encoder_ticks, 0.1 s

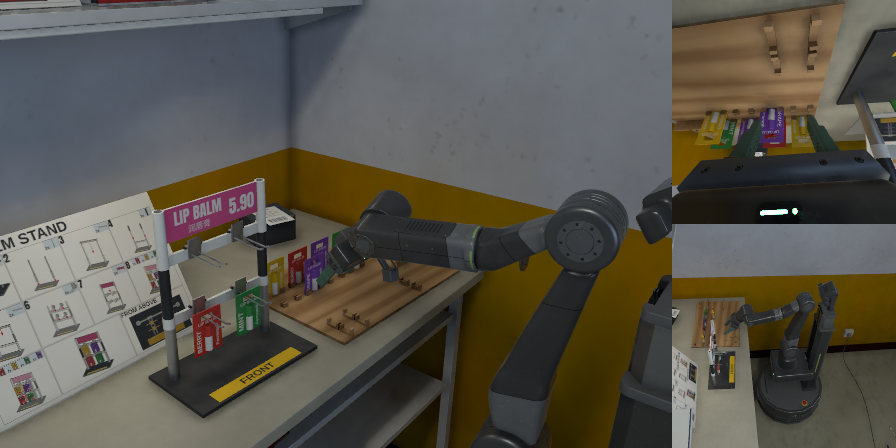R joints -6 -1 98 -14 47 18, 495 -54 103, 62 -11 -78, 11 99 -6, 65. Torso joints 163. Base. Camera -225 886 708, 56 -73 -38, -79 -61 1
1974,2031,3163,1886,2581,2251,65,163,0,0,2048

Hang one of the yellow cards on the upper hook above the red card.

2087,2054,3122,1993,2563,2095,65,163,0,0,2048
